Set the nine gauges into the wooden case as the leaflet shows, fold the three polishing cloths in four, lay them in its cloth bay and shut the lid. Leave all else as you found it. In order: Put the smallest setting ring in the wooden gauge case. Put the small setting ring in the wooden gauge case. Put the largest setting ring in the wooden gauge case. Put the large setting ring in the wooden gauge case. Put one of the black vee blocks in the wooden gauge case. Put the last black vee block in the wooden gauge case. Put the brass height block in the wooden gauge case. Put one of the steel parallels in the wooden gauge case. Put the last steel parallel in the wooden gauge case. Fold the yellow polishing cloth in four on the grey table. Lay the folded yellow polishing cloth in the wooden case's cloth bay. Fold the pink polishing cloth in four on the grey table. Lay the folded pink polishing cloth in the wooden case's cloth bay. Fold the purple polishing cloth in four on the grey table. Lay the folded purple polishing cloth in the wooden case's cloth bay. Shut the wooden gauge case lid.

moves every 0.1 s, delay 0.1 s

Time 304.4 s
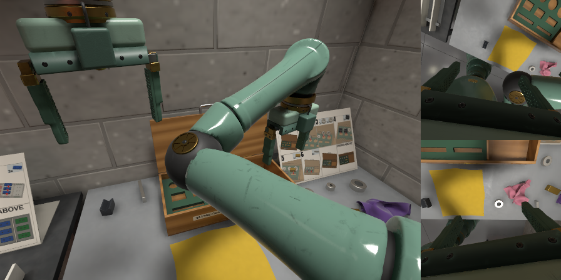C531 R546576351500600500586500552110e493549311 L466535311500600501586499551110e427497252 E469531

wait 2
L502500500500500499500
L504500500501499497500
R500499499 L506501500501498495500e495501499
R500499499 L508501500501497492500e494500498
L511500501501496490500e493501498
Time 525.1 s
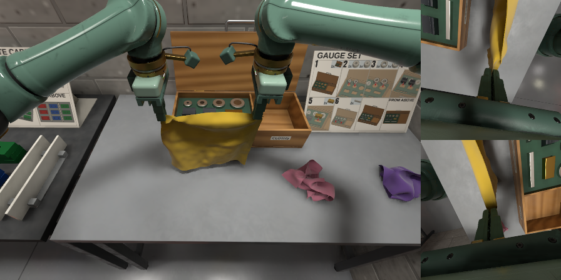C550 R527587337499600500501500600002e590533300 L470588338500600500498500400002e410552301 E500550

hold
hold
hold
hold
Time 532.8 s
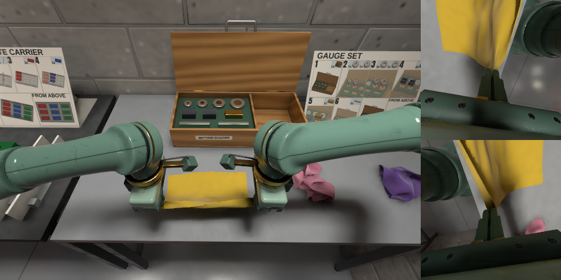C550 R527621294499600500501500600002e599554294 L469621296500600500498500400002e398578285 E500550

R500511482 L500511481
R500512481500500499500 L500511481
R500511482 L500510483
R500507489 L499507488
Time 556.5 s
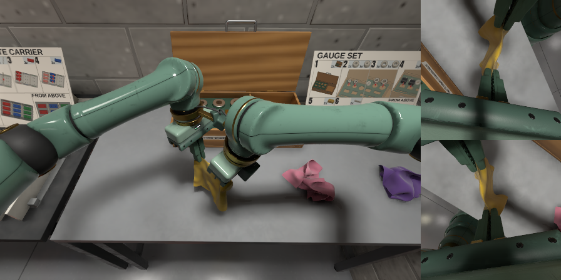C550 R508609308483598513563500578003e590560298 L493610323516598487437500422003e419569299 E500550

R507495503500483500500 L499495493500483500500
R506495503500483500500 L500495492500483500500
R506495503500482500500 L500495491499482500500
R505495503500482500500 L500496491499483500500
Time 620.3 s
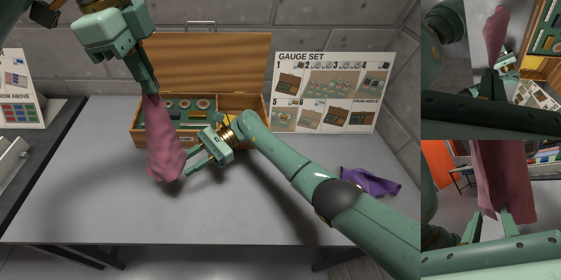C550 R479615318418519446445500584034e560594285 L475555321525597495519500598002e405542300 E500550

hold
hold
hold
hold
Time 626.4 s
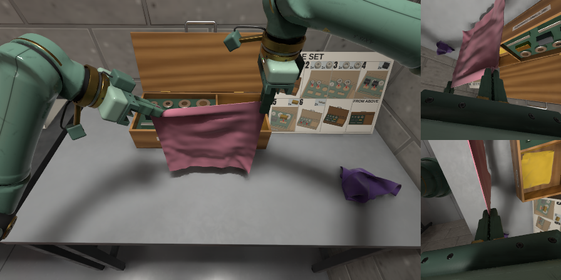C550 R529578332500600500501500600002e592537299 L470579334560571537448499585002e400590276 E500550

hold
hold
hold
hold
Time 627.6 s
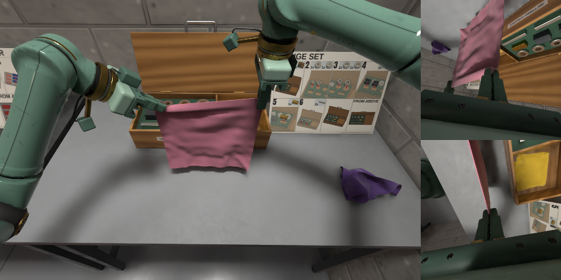C550 R528583342500600499501501600002e587541302 L471583344560571537448500586002e405591279 E500550

R500509519 L499508518
R500509516 L500508515
R501508510 L500508510e509505501
R501507504 L500507505
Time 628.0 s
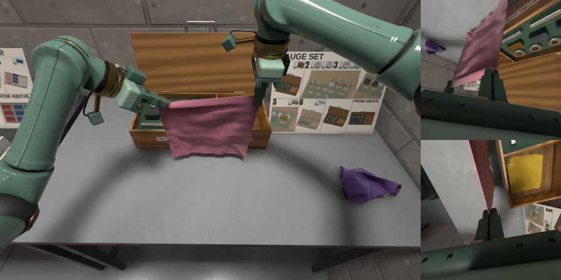C550 R528587349500600499501501600002e584544303 L471586350560571537448500586002e409591280 E500550

R500507498 L499507499
R500508494e503509498 L499507494
R500508489 L499508488497498500500
R500508485 L500508484494496500500
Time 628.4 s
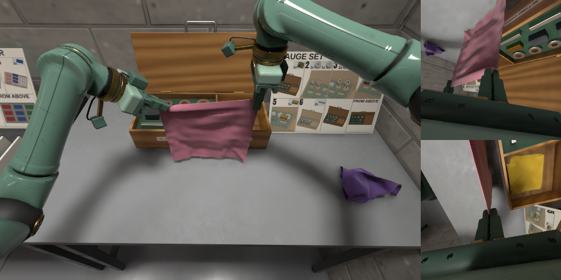C550 R528590347500600500501500600002e585547302 L471590349560571537447501585002e409594277 E500550

R500508482 L500509481493495500500
R500508480 L500508480493495500500
R500508479 L500508479493495500500
R501508479 L499508479493495500500e493504491
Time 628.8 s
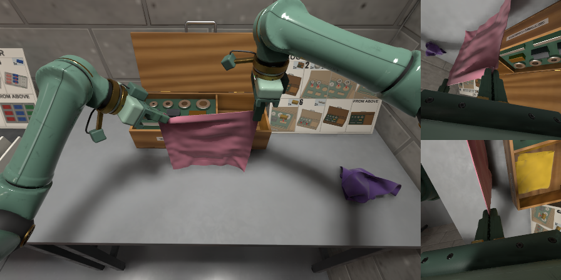C550 R528594339500600500501500600002e589549300 L471594341558574534441509580002e405595274 E500550

R500509479 L499509479493495500500
R500509479 L500509479493495500500
R500509479 L500509479493496500500
R500509478 L500509478493496500500
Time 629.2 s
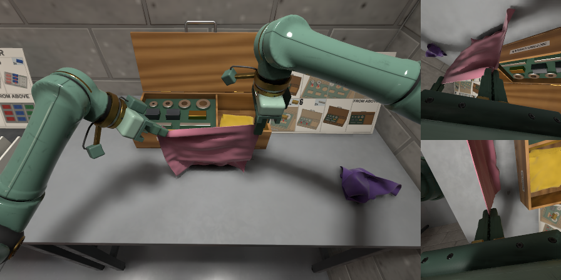C550 R528597330500600500501500600002e593551298 L470597332556577531436517575002e402596269 E500550

R500511477 L499511477492495500500
R500512477 L500512477491494500500e494503489
R500513477 L500513477491494500500
R500513476 L500514476491494500500
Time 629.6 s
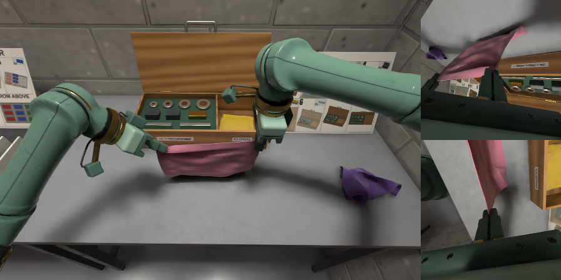C550 R528602321500600500501500600002e597554296 L470602323553580526430525567002e399597265 E500550

R500513476e506511494 L499514475491494500500
R499514476 L499513476491494500500
R500514476500500499500 L500513476491494500500
R500514476 L500514476491494500500
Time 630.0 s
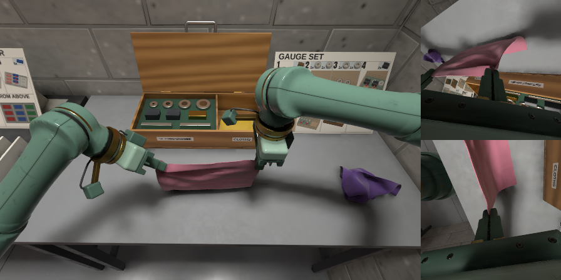C550 R528608311500600500501500600002e599558294 L470608313551583520424533556002e395598259 E500550

R500514476 L500514476491494500500e496504485
R500514476 L500514475491494500500e497505484
R500514476 L500514476493495500500
R500515476 L500515477494496500500
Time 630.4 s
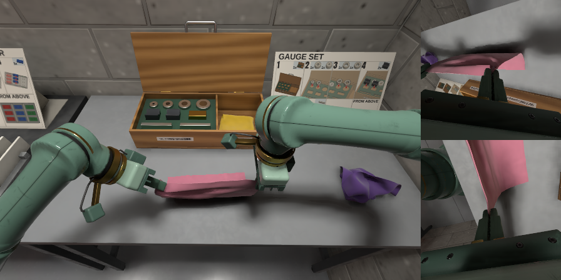C550 R528614301500600500501500600002e600562291 L470614303550585515420539546002e393600252 E500550

R500516477 L500516477495496500500
R500516477 L500516476495496500500
R500516477 L500515476495497500500
R500516476e500516493 L500515477495497500500e499505477
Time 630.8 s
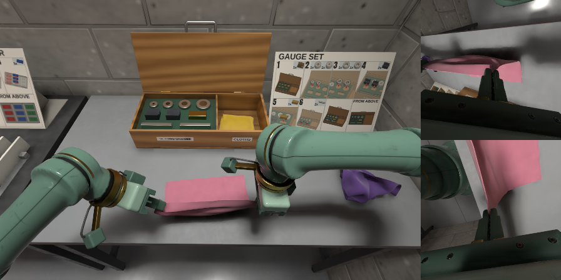C550 R528621291500600500501500600002e601567289 L470621293549586511418542538002e392601243 E500550

R500516477 L500516477495497500500e501505476
R500515478 L500515478495496500500e500504477
R500509486 L500509486e499501486
Le500501495
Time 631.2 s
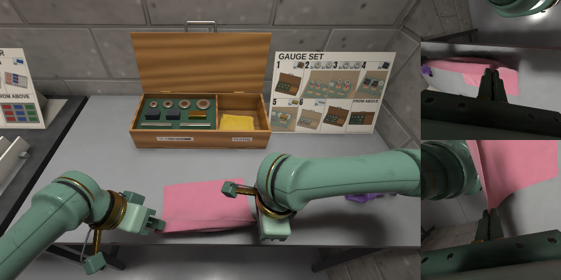C550 R528627283500600500501500600002e601572286 L470627285549587508416544532002e392603235 E500550

hold
hold
hold
hold
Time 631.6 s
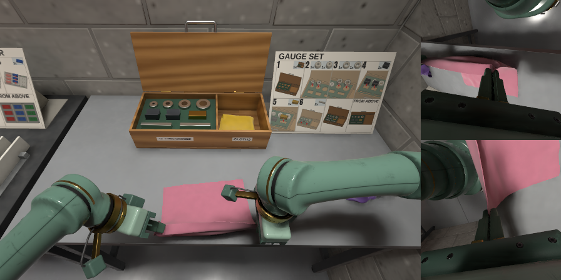C550 R528627283500600500501500600002e601572286 L470627285549587508416544532002e392603235 E500550

hold
R499501513500498500500 L499501509500498500500
R498501525500496500500 L498501519500496500500
R498502531500495500500 L498502525500494500500
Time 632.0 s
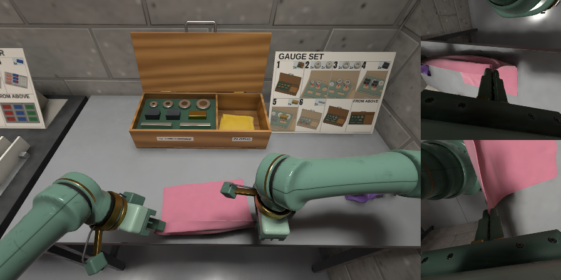C550 R527627288500600499498501600002e600572287 L469627289549587509415544530002e392603237 E500550

R498502531501495500500 L498502525500494500500
R499502530501495500500 L498502524500494500500e509504510
R498503529501495501500 L498503524500495500500e510505509
R498506528 L498506524
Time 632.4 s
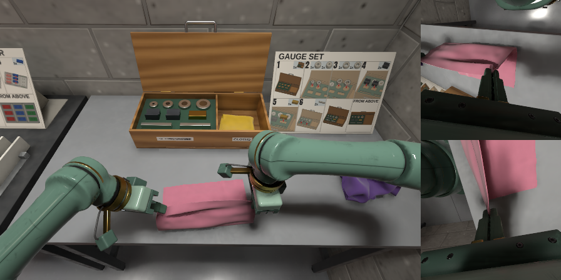C550 R527629301500600500491500600002e598572288 L469629300548587513413544523002e396605242 E500550

R498509527500499500500 L497509524
R498512525 L497512524501499500500
R497513523 L497513524
R498514521 L497514522
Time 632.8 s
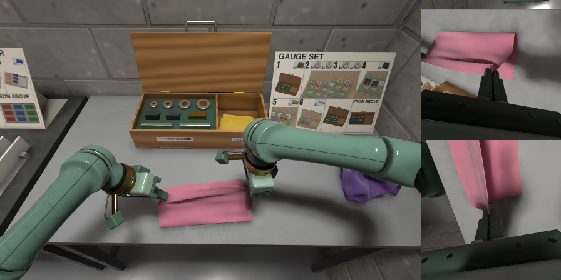C550 R526633312500600499490501599002e595574289 L468633310548587513413544522002e399605246 E500550

R498516519 L498515520
R499517517 L498517517e512506504
R499517515 L498517515e512506503
R499517513 L498517513e510505502
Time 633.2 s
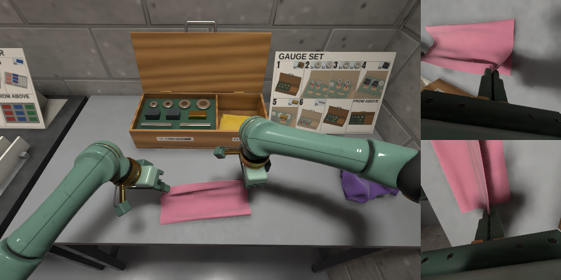C550 R525640319500600499490501599002e591577289 L467640317548587513413545522002e404607249 E500550

R499517511 L498516511
R499518508501500500500 L499516509
R499517507 L499515507
R500510504 L499509504
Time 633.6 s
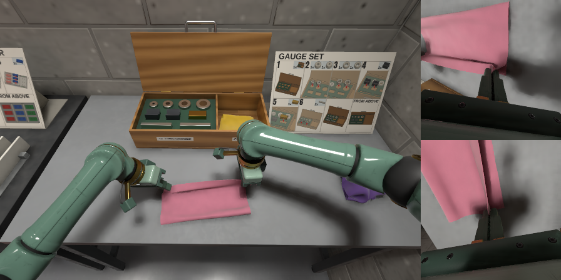C550 R524648323500600499490501599002e587581289 L467647321548587514413544522002e407608250 E500550

L499503501
hold
hold
R500500500 L499501504
